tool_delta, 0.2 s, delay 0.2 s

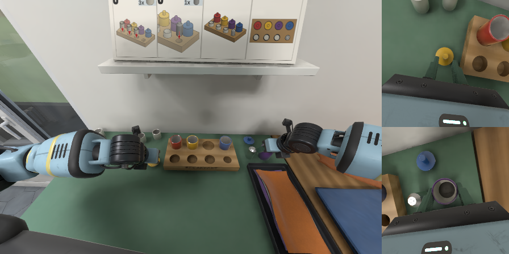R 342 462 356, 1 89 46, 100 0 -2, 53. L -166 451 303, 1 88 47, 100 0 -3, 32. Base. Head 8 42. Camera 508, 0 67 74, 100 0 0

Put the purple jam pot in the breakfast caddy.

R508500484500500500493 B500500500 E500500
